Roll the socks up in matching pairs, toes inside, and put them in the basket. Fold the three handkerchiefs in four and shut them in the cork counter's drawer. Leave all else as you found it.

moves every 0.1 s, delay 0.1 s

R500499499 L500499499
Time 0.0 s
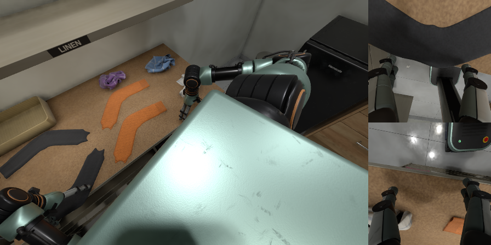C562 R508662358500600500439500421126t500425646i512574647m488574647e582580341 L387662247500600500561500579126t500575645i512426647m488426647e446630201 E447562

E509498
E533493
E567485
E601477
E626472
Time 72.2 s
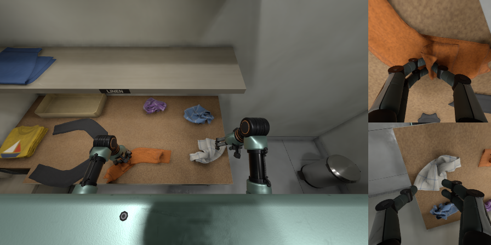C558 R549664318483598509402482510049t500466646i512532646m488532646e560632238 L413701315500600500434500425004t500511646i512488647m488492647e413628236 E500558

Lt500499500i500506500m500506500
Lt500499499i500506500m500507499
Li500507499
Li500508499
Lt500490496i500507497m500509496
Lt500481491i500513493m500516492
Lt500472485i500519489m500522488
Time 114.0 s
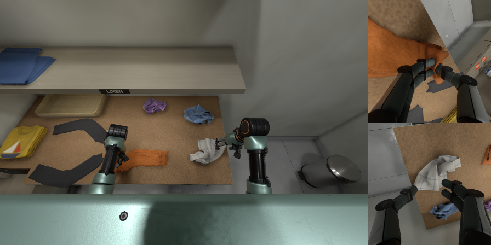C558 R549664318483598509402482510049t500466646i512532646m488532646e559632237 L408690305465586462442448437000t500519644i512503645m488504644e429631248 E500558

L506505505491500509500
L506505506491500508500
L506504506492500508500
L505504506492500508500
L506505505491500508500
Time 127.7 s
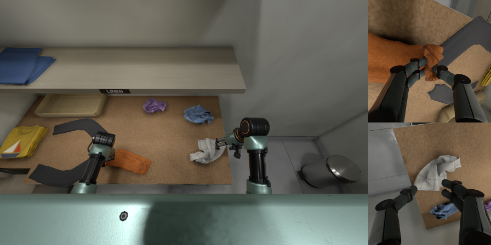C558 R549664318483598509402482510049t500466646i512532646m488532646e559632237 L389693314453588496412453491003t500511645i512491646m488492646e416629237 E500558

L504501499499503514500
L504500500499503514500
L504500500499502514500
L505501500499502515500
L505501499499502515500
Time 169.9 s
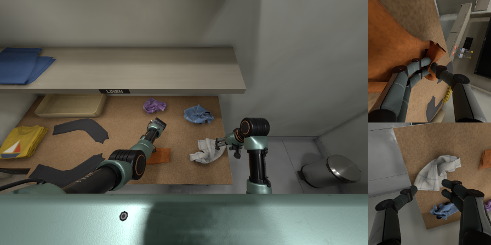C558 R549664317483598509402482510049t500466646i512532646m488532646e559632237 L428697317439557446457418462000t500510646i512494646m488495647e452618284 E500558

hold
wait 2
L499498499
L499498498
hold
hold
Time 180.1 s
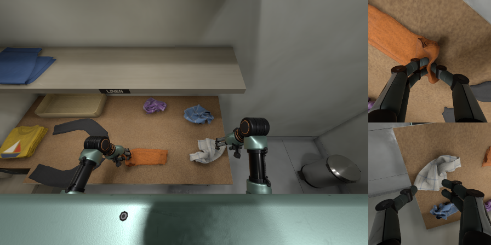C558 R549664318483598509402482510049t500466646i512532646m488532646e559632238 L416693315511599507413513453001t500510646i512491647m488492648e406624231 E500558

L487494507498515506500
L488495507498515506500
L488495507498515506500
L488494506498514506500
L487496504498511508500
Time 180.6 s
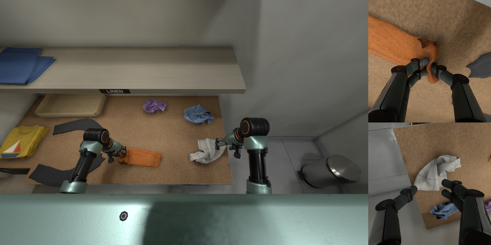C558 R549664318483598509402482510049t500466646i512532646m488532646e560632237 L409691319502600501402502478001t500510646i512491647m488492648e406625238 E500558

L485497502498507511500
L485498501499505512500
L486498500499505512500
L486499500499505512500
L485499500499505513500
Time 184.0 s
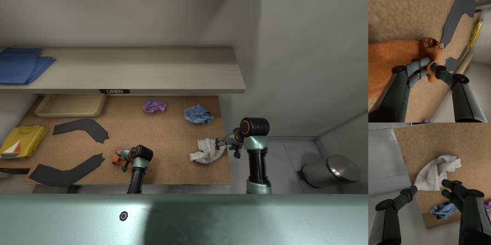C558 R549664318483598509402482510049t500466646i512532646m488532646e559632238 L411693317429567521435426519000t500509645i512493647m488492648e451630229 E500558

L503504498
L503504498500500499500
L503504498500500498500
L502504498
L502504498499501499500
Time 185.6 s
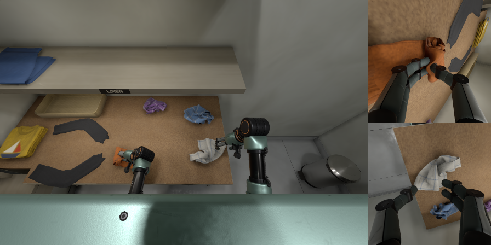C558 R549664318483598509402482510049t500466646i512532646m488532646e559632238 L413696317431569520434428520000t500508645i512493647m488492648e452630229 E500558

L504500498499500495500
L504500498499500495500
L504500498499500495500
L504500498499500496500t500476486
hold
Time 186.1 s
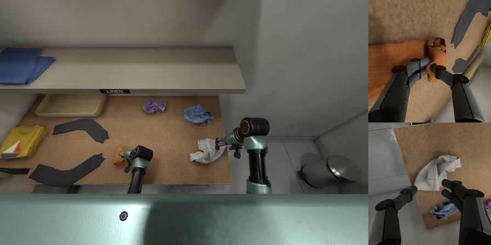C558 R549664318483598509402482510049t500466646i512532646m488532646e559632238 L415697316437575519428434521000t500508645i512493647m488492648e451630229 E500558

hold
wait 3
L499500498
hold
hold
hold
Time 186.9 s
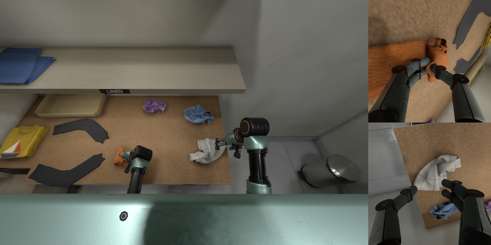C558 R549664318483598509402482510049t500466646i512532646m488532646e559632238 L416697316438576519427435522000t500508645i512493647m488492648e451630228 E500558

L501499499499500499500t500479488i500516491m500519489
L501498499499500498500t500493495i500504496m500506495
L501498499499500497500t500509500i500491499m500491498
L501498499t500515501i500487500m500487499
L502498499500500498500t500516502i500486501m500486500
L502498499500500497500i500491501m500491501
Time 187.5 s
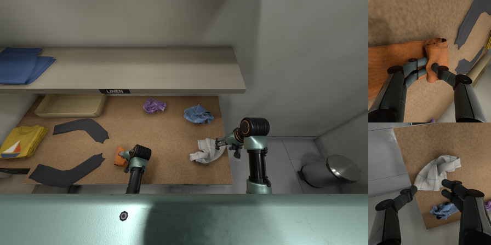C558 R549664318483598509402482510049t500466646i512532646m488532646e559632238 L416697315440578518425438523012t500515645i512486646m488486646e450630228 E500558

L502498498499500497500t500503500i500497500m500497500
L501497499499500498500
L501498499499500498500
L501497499500500498500
L502495498499499496500
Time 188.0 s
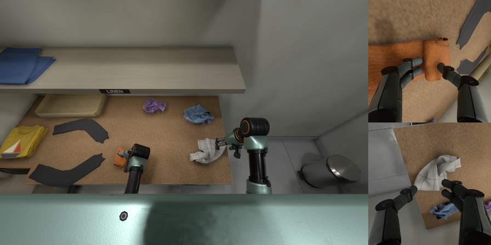C558 R549664318483598509402482510049t500466646i512532646m488532646e559632238 L417696315444581517422442523029t500524645i512478646m488478646e450630228 E500558

L504494497498499494500
L504492498498500493500
L505493498498500493500
L505492498498500493500
L504492498498500492500
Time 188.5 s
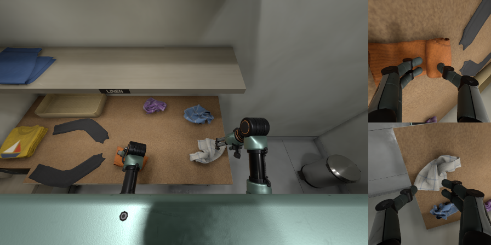C558 R549664318483598509402482510049t500466646i512532646m488532646e559632238 L420693314454588513416452525029t500523645i512478646m488478646e447631228 E500558

L499490499497500488500
L494488501496500484500
L490487503495500482500
L489488502494500482500
L488492503495500483500
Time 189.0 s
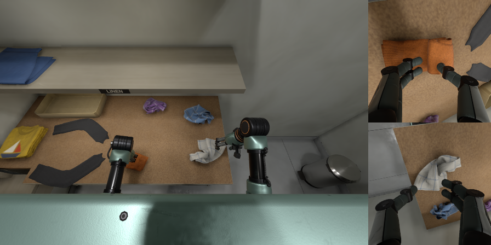C558 R549664318483598509402482510049t500466646i512532646m488532646e559632238 L418688315476597507407475527029t500523645i512478646m488478646e427631232 E500558

L488497502496500484500
L487500503496500485500
L486500503496500486500
L486500504496500486500
L487500503496500486500
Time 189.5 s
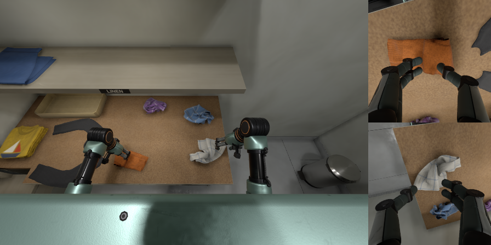C558 R549664318483598509402482510049t500466646i512532646m488532646e560632238 L413687316501600500404501528029t500523645i512478646m488478646e408626237 E500558

L486500503496500486500
L487500503497500487500
L493500502498500491500
hold
L501499499
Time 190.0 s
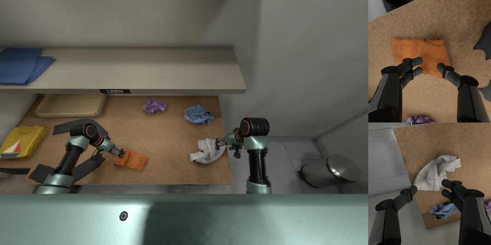C558 R549664318483598509402482510049t500466646i512532646m488532646e560632237 L407688318523597493407524527029t500523645i512478646m488478646e397620243 E500558

hold
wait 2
L501499499
hold
hold
L496502501499497496500t500508500i500492500m500492500
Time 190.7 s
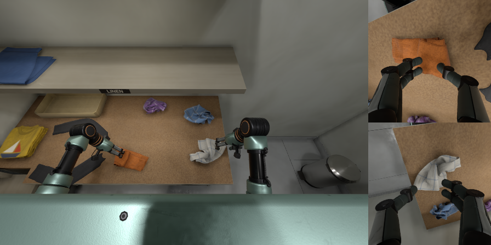C558 R549664318483598509402482510049t500466646i512532646m488532646e560632237 L407688318523597493407524527029t500523645i512478646m488478646e396620243 E500558

L491506502499494493500
L488508503499492491500
L487508502498491490500
L488507502498492490500
L489508501499493492500
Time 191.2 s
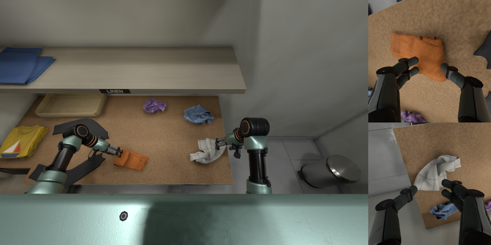C558 R549664318483598509402482510049t500466646i512532646m488532646e560632237 L402691320538592494409538515044t500531645i512470646m488470646e393617246 E500558

L494507500499495495500
L499507499
L503507499500500500500
L503507499
L502506499
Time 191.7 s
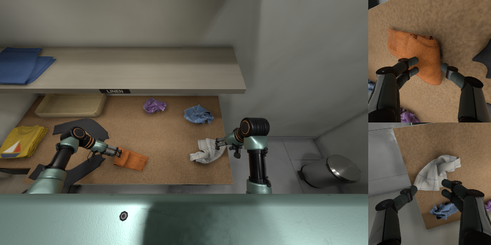C558 R549664318483598509402482510049t500466646i512532646m488532646e560632237 L400696320544590495411544510044t500531645i512470646m488470646e393617250 E500558

L502506499
L502505499
L501503499
L500502499
L501502499
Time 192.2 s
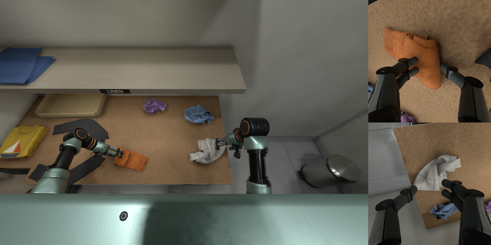C558 R549664318483598509402482510049t500466646i512532646m488532646e560632237 L401699320544590495411544510044t500531645i512470646m488470646e395618251 E500558

L501501499
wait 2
Lt500499500i500501500m500501500
L502500499t500495500i500505500m500505500
L503501499
Lt500496500i500505500m500505500
L502500499t500496500i500505500m500505500
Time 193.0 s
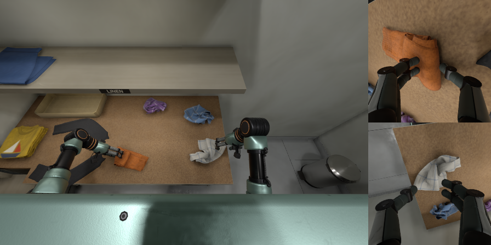C558 R549664318483598509402482510049t500466646i512532646m488532646e560632237 L401700320544590495411544510037t500527645i512473646m488473646e396619251 E500558

L502500499t500496500i500505500m500505500
L502501499t500496500i500505500m500505500
L502501499t500496500i500505500m500505500
L502500499t500496500i500505500m500505500
L502501499t500496500i500505500m500505500
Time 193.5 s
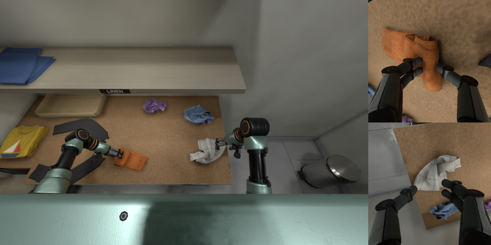C558 R549664318483598509402482510049t500466646i512532646m488532646e560632237 L402700320544590495411544510025t500522645i512479647m488480647e396619251 E500558

L502501499t500496500i500506500m500505500
L502501499t500496500i500506500m500505500
L502501499t500496501i500506500m500506500
L502501499t500496500i500507499m500506499
Lt500495500i500507499m500507499
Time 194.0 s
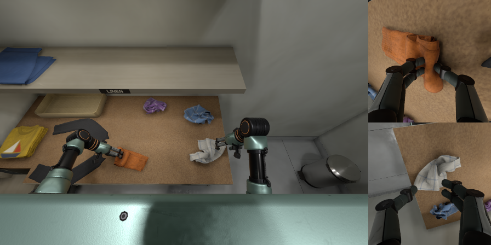C558 R549664318483598509402482510049t500466646i512532646m488532646e560632238 L403701320544590495411544510015t500517645i512484648m488485647e397619251 E500558

Lt500494500i500508499m500507499
Li500503499
Lt500498499i500504499m500503499
Lt500488495i500512496m500511496
Lt500479489i500520492m500518492
Lt500473485i500524489m500523489
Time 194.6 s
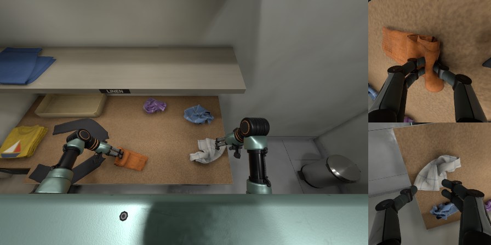C558 R549664318483598509402482510049t500466646i512532646m488532646e560632238 L403701320544590495411544510010t500514646i512486648m488488648e397619252 E500558

hold
hold
L499498499501501505500t500476487
L498494499502502510500
L497492498502502513500
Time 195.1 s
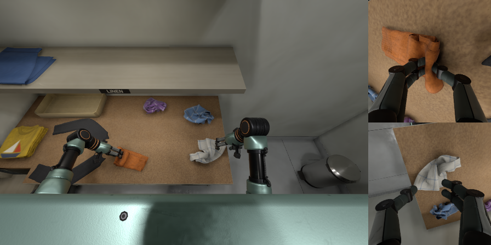C558 R549664318483598509402482510049t500466646i512532646m488532646e560632237 L403700320538592496408539512006t500511645i512488647m488489647e397619249 E500558

L497490499502502514500
L497490499502502513500
L498490499502502513500
L498490499502503513500
L498491499502503513500
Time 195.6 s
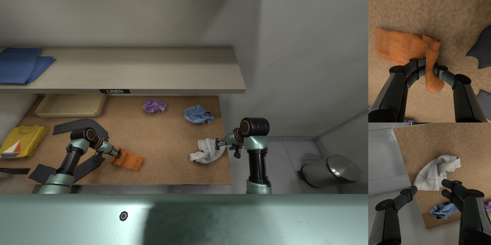C558 R549664318483598509402482510049t500466646i512532646m488532646e560632238 L401696320518598498403518516005t500512645i512489647m488489647e397620244 E500558

L498492499502502514500
L499493499503502515500
L499494499503502516500
L499494499503502516500
L498494500504502516500
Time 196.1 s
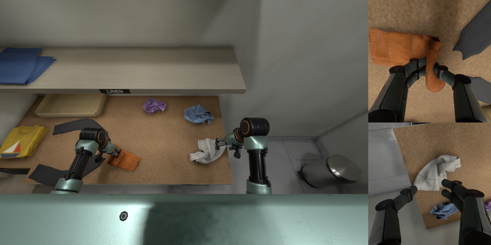C558 R549664318483598509402482510049t500466646i512532646m488532646e560632238 L399692320491600502403491520005t500512646i512490646m488490647e403623240 E500558

L498494500504503516500
L498494499503503516500
L499494499503502515500
L499496499502501510500
hold
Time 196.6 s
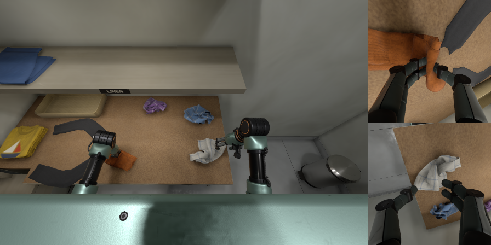C558 R549664318483598509402482510049t500466646i512532646m488532646e560632238 L397690320465593509409464523005t500512646i512490646m488490646e414628236 E500558

hold
hold
hold
hold
hold
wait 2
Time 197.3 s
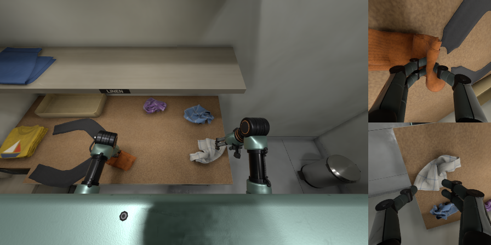C558 R549664318483598509402482510049t500466646i512532646m488532646e560632238 L397690320464593509410463523005t500512646i512490646m488490646e416628236 E500558

hold
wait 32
L503500498502501506500
L505500498503502511500
L507500497504502513500
L507500497504502513500
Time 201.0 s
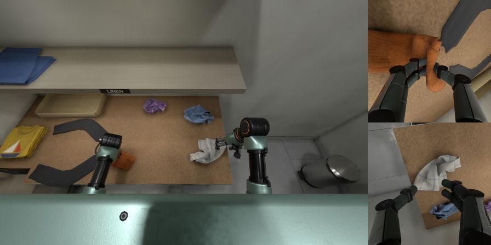C558 R549664318483598509402482510049t500466646i512532646m488532646e560632237 L398690320455589513414454523005t500512646i512490646m488491646e421630234 E500558

L507500496504502513500
L506500497504503513500
L506501497504503514500
L506501497504502514500
L506500497504502513500
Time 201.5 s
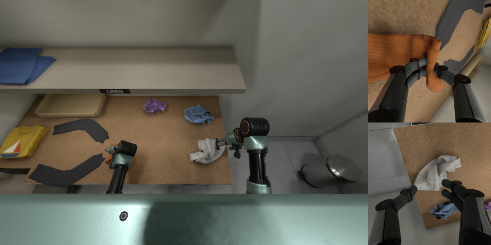C558 R549664318483598509402482510049t500466646i512532646m488532646e560632238 L401690319435573521431432523005t500512646i512490646m488491646e439631229 E500558

L505500497504502512500
L505502497503502509500m500519491
L505503498502501505500
L504503498
L504503498501500502500
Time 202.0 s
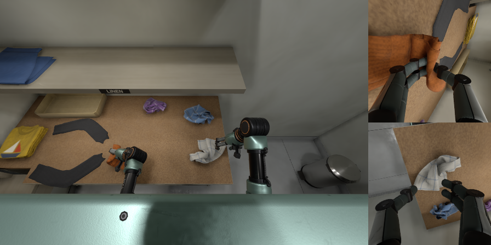C558 R549664318483598509402482510049t500466646i512532646m488532646e559632238 L403691318427563526440422521005t500513646i512490646m488491646e445631227 E500558

L504503498501500502500
L504503498501500502500
L504503498501500502500
L504503498501500502500
L504503498501500502500
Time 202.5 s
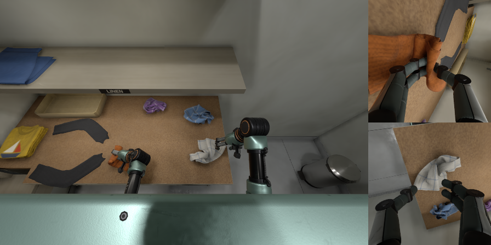C558 R549664318483598509402482510049t500466646i512532646m488532646e559632238 L405693318425560527443420520005t500513646i512490646m488491646e447631227 E500558

L504503497
L505503497
L506502497
L506501497500500499500
L505501497
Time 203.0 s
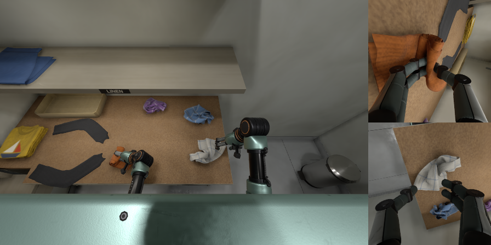C558 R549664318483598509402482510049t500466646i512532646m488532646e559632238 L408695317424559527444419519005t500513646i512490646m488491646e450630228 E500558

L505501497499500499500
L506501497
L506501497500500499500
L505501497500500499500
L503500498
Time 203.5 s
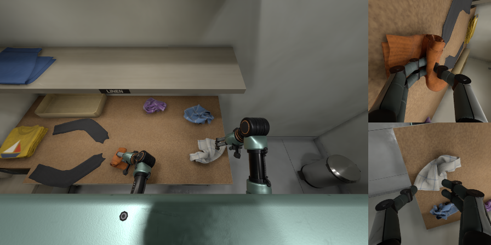C558 R549664318483598509402482510049t500466646i512532646m488532646e559632238 L411696316425561526442421520005t500513646i512490646m488491646e452630227 E500558

hold
hold
L500500499
hold
L500499499
hold
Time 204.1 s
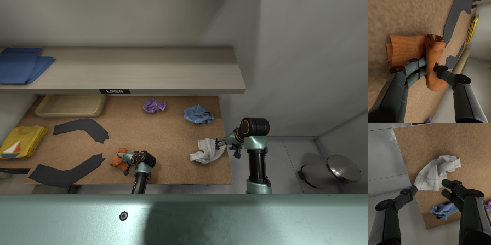C558 R549664318483598509402482510049t500466646i512532646m488532646e559632238 L411696316425561526442421520005t500513646i512490646m488491646e453630227 E500558

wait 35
L500499499500500498500t500477487i500517492m500517492
L501498499499500497500t500490494i500505497m500504497
L501498498499500496500t500508499i500489500m500489500
L501498498499500496500t500515500i500483501m500482501
L501498498499500496500t500517500i500482501m500482500
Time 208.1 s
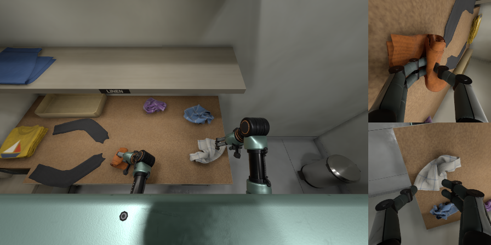C558 R549664318483598509402482510049t500466646i512532646m488532646e559632238 L412696315428565525438424521013t500516645i512486646m488486646e452630226 E500558

L501498499498500497500t500511500i500489500m500489500
L501499499498500497500t500503500i500496500m500496500
L501498499499500496500
L501498498499500496500i500501500m500501500
L501498498499500496500m500501500
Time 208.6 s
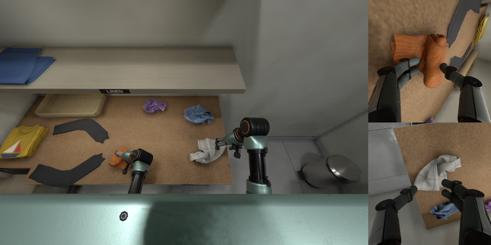C558 R549664318483598509402482510049t500466646i512532646m488532646e559632238 L412695315432570524434428523040t500529645i512472646m488472646e451630226 E500558

L501498499499500496500
L501498499499500496500
L501495499498500494500
L502492498497500491500
L502491498496500489500
